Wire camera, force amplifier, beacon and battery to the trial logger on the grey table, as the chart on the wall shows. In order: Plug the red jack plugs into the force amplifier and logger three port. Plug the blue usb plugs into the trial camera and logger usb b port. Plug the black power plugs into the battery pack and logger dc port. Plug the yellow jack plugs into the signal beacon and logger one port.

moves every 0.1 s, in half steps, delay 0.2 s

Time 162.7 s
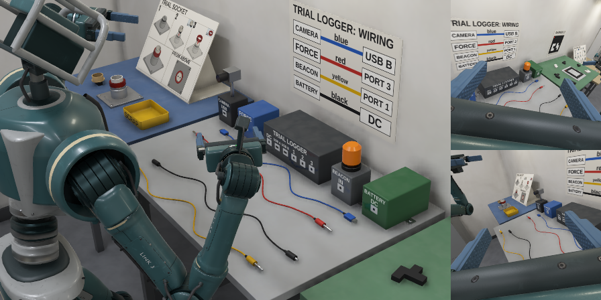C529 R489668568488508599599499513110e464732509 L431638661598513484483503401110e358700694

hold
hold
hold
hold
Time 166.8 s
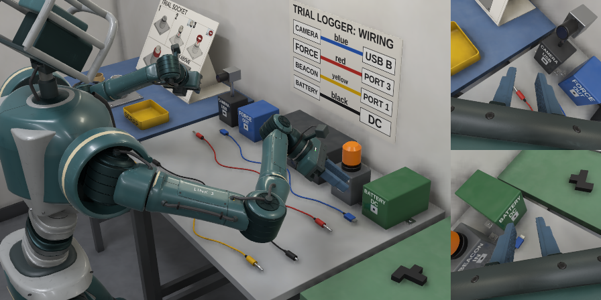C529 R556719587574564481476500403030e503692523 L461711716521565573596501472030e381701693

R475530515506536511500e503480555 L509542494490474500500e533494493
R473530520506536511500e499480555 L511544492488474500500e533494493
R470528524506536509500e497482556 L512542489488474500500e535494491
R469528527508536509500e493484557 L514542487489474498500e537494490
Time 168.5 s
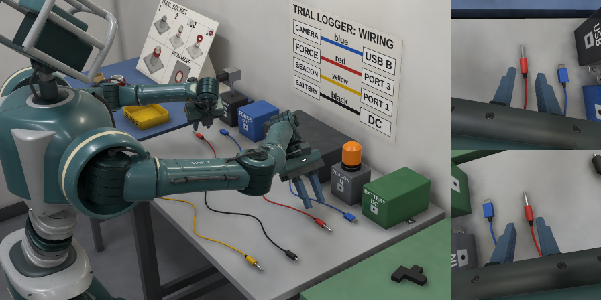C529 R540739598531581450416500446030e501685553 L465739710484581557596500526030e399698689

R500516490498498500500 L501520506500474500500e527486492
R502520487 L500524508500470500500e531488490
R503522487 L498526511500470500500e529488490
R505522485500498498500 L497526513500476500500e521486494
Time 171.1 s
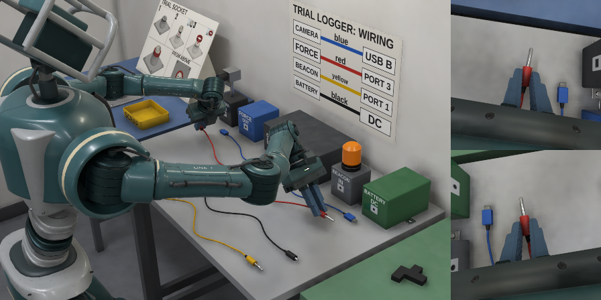C529 R542741592539580455425500434012e503686545 L463741716476581554591500541013e403688691

R492484530500464500500 L517488492500538500500
R490484533500464500500 L517488492500538500500
R490484533500466500500 L516490491500536500500
R490484533500466500500 L516490491500536500500
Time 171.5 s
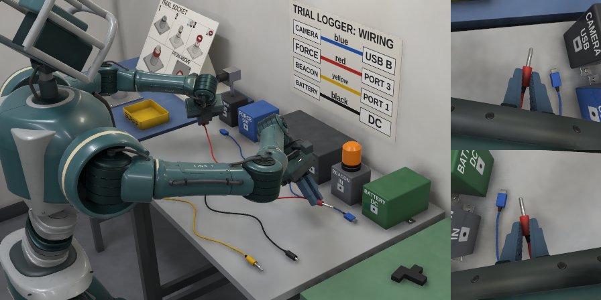C529 R540737599549580467444500417012e504683543 L467738714491580559599500515013e398686694

R488486531500464500500 L518490490500538500500
R487490535500464500500 L518494488502538500500
R486496540500464498500 L518498486502536500500
R484498544500462498500 L520500486500536500500
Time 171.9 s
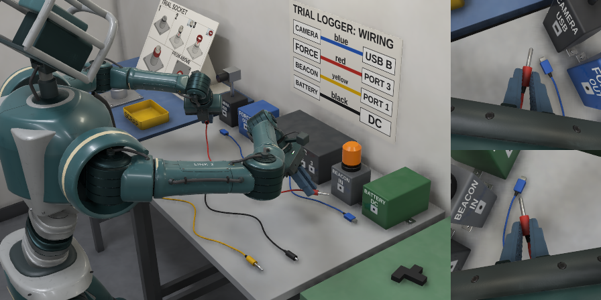C529 R538734605556580480467500406012e505681542 L470735712508580559599500487013e394684696

R481500545502460500500 L522502485500536500500
R482500544502462500500 L521502483500536498500
R482502542500462500500 L521502483500536498500
R481502545500462500500 L521502483500536500500
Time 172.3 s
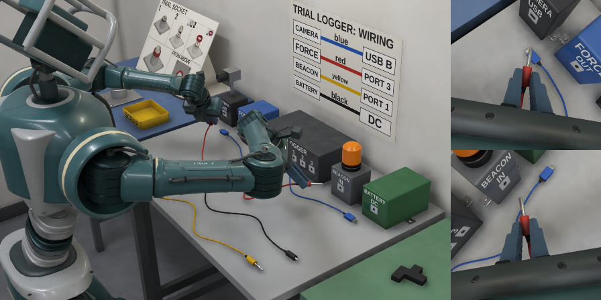C529 R534733614560580497494500400012e505680542 L475736708523580556592500462012e390683697

R481502545500462500500 L521502483500536500500
R481502545500462500500 L521502481500536500500
R481502545502462500500 L519502484500534500500e491492504
R484508542502462500500 L520508486500534500500e491492504
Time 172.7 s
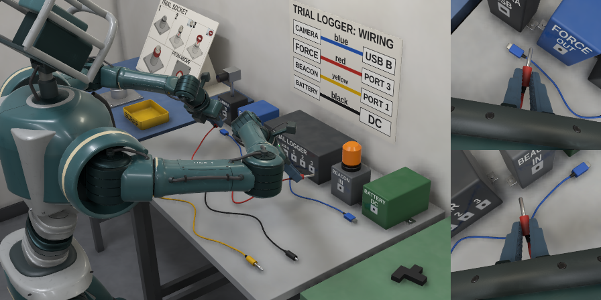C529 R530734624559580513521500402012e505680542 L479736705537580548579500439012e387683698

R491516537500464500500 L523516491500534498500
R506528529500470500500 L527526501500530498500
R517532523500478500500e498506502 L528532509500524500500
R520526516500486500500 L522524510500514500500
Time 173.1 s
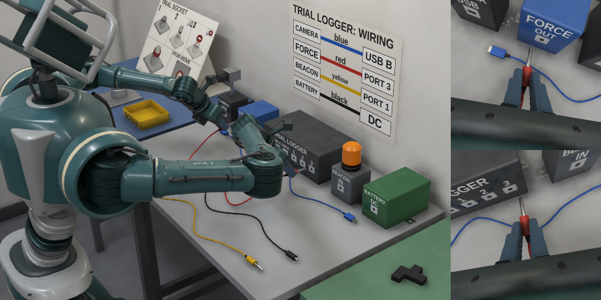C529 R528736632553580528547500411012e505680543 L483738702548580537562500421012e385682699

R515512511 L516512509
R507504505
L502500502
hold
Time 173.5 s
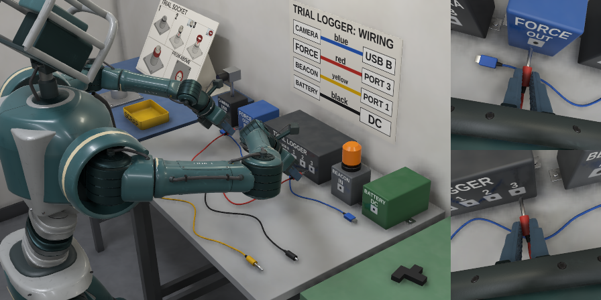C529 R531741635551580532554500416012e504682544 L488743704551580533555500416012e387684698

hold
R503500505 L508500500500504502500
R508500511498500502500 L515500501500506502500
R513500512 L519500504500504502500
R517500511 L518500507
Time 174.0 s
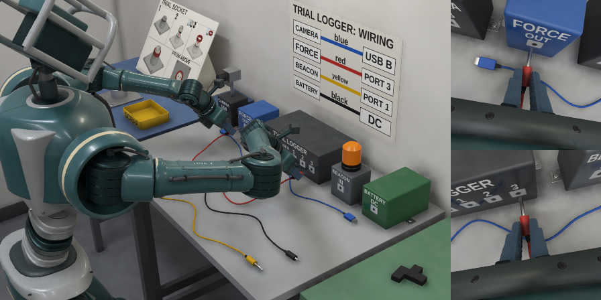C529 R532741636551580532554500416012e504682544 L489743704550580532553500415012e388684698

R514500509 L516498509
R514500507 L514498507
R509500504
L504498501
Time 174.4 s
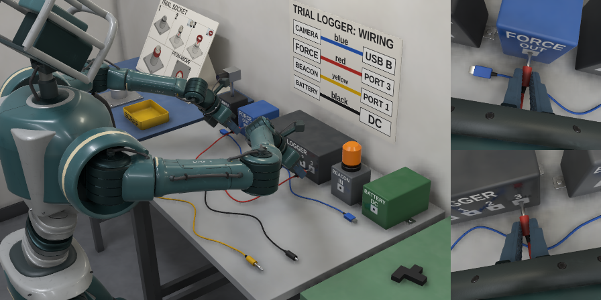C529 R535741638550581532554500416012e504682547 L492743706550580532553501415012e391684697

R502500502
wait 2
R509500504 L509498504
R516500509 L516498509
R521500514 L523498512
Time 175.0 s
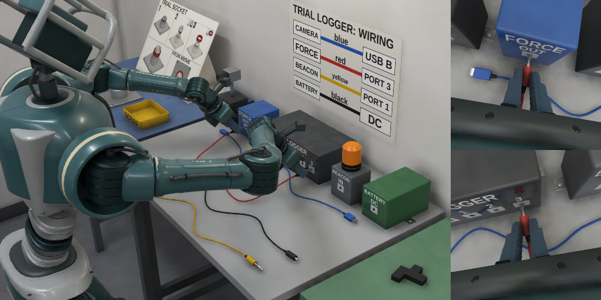C529 R535741639550581532554500416012e503682548 L493743706550581532553501415012e392684696

R523498514 L525496513
R528496517 L528494517
R533494520 L532494518
R526496515 L525494513
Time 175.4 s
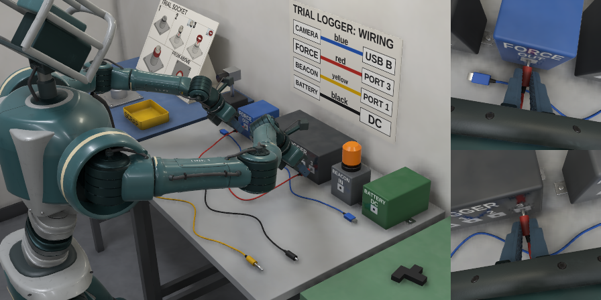C529 R537741640549581531554500416012e503682550 L495743707549581532553501415012e395684695

hold
R514496509 L516494507
R509498504 L509496504
R502500502 L504498499
